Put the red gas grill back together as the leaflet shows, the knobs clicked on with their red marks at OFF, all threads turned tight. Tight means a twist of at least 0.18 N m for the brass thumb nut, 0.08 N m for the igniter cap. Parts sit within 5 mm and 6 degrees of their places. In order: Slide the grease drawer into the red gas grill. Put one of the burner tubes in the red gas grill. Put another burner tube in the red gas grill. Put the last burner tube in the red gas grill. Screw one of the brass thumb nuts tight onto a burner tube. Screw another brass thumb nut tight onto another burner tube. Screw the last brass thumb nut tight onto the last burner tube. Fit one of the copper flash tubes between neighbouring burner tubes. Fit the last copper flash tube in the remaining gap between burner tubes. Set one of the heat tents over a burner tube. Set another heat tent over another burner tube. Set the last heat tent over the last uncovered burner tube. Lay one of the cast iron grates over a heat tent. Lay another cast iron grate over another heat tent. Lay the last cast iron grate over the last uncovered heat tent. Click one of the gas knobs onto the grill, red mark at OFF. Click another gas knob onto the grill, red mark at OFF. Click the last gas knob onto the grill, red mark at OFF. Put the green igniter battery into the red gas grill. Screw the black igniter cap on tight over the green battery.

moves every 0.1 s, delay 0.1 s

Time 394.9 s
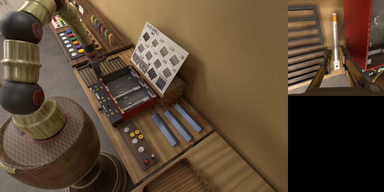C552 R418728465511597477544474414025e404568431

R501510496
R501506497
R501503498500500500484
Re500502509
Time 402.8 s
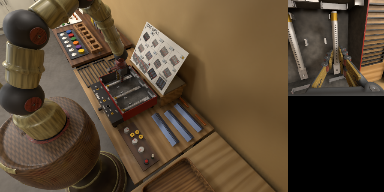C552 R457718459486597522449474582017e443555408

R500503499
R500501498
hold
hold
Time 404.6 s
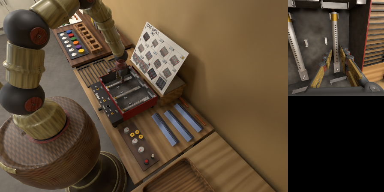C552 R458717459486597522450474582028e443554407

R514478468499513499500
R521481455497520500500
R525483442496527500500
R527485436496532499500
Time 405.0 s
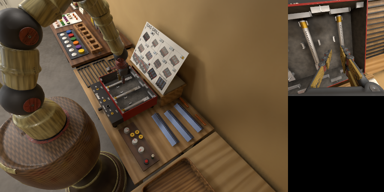C552 R463708447491597523463476590030e444545398

R526487433496536499500
R525488433495538500500
R523489433495539501500
R523491435494539501500
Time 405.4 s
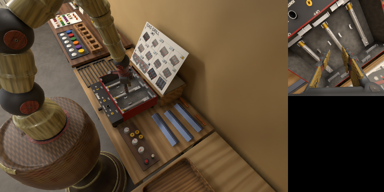C552 R474703423501598520508480598040e447536384

R519493442495535501500
R515495450496530501500
R511495456496526502500
R509496463497522502500
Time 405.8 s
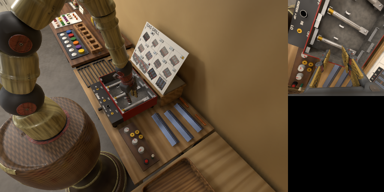C552 R482699400507599512553486584040e453530375

R506499470498518501500
R504501474498515501500
R502500476498513501500
R503500477498512501500
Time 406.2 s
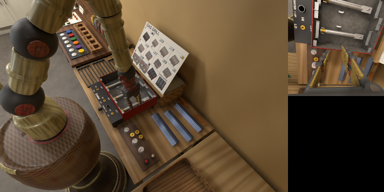C552 R486697389507599508573489567040e459527370

R504500478498512501500
R506501468498518502500
R511503451497527503500e516506474
R514510440497533504500e520512466
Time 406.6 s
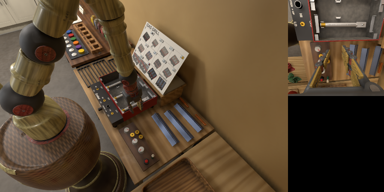C552 R489697379507600505585491552040e462526365

R511523439497532505500e525524467
R509533444497532505500
R508546449497533505500
R504547468499524503500
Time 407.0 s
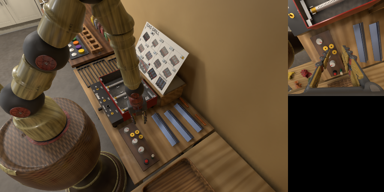C552 R494703360503600501599496517040e471532354

R502534490500514501500
R498521498500508500500
R498508501
R498501500
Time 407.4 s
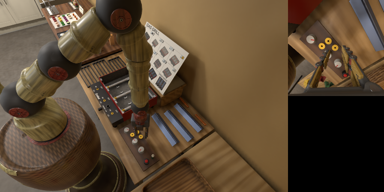C552 R496719352500600500600500491040e484545350

hold
hold
hold
hold
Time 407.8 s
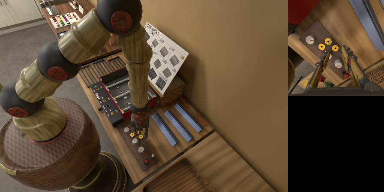C552 R495720352500600500600500491040e485546350

R498498502
R498498502
R498498502
hold
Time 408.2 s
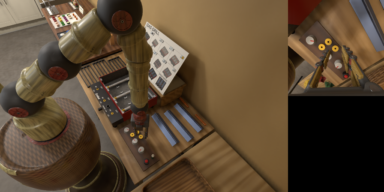C552 R495719352500600500600500491040e485546350

hold
hold
R498501500
R497503501
R497505501
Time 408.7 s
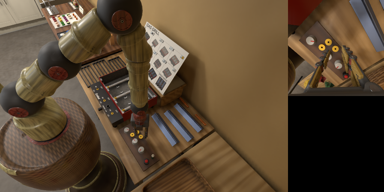C552 R495720352500600500600500491040e485546350

R498505501
R498508500
R498511499
R498512499
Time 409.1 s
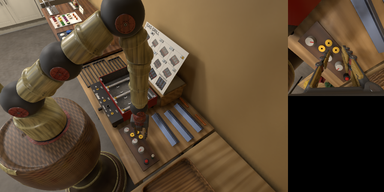C552 R495723353500600500600500491040e486549351

R499509500
R499505500
R499502500500500500476
R499500500
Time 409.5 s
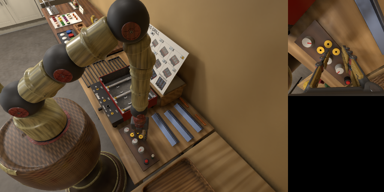C552 R495727353500600500600500491040e489553351

hold
hold
hold
hold
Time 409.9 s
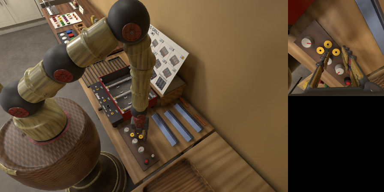C552 R495728353500600500600500491037e489554351

hold
hold
hold
hold
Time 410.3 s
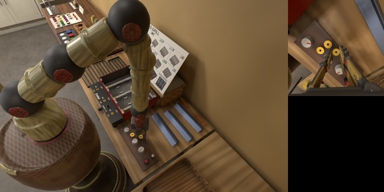C552 R495728353500600500600500491024e489554351

R499499500500500499490
hold
hold
hold
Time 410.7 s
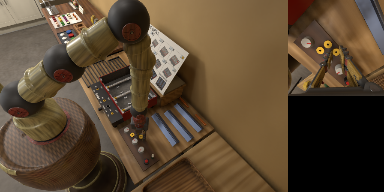C552 R495728353501600500600499491023e489554352

hold
hold
R499487500500498500500
R499475500500495500500
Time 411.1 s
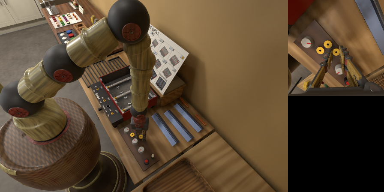C552 R495728353500600500600500491023e489554352

R499465503500487500500
R498464507500479500500
R500462511500472500500
R502462522500463501500
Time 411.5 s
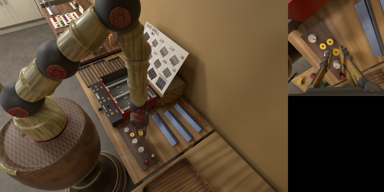C552 R495716354501600500600499507023e482543351

R505463534500453501500
R506469544500447501500
R506476547500445500500
R506483548500444500500
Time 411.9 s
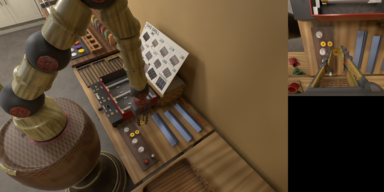C552 R496703365500600500578500562023e470532358

R507487548501443500500
R507490548501443500500
R506492549501444500500
R506495550500444500500
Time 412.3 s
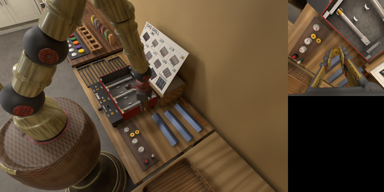C552 R499697384500600500512500599023e465530368

R506497550500444500500
R507503551500445500500
R507510550501446500500
R506521542501452500500
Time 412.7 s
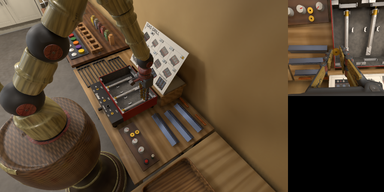C552 R502697405499600499440500580023e462534379

R504529532501459500500
R502531518501469499500
R501526508501478499500
R500515501501488499500
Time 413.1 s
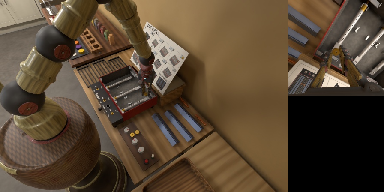C552 R504707419499600499406499533023e466544389

hold
hold
hold
hold
